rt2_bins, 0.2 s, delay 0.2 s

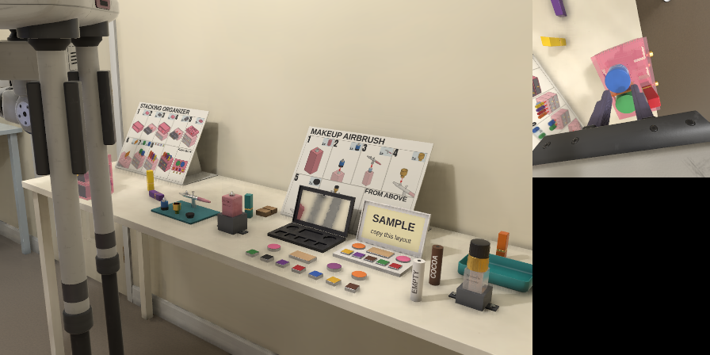R 717 13 1011, 0 -1 -100, -66 76 0, 33. Base. Camera -1147 -452 1364, 96 -8 -27, -8 -100 1

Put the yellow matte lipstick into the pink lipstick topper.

0 132 95 113 127 129 114 171 128 128 128
